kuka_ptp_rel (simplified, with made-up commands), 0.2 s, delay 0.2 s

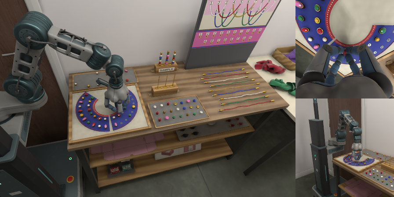R joints 90 13 22 104 0 55 -18, -26 -538 64, 0 1 -100, 8 -100 -1, 13, tips 0 -17 157, 18 0 158, 0 15 158, -15 0 157. Torso joints 541. Base. Camera -612 -480 787, 63 -23 -74, -26 -96 7

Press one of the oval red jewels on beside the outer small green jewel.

PTP_REL {A1 0.28, A2 1.04, A3 2.62, A4 -3.03, A5 0.14, A6 0.41, A7 5.04}
GRIP(9.5)
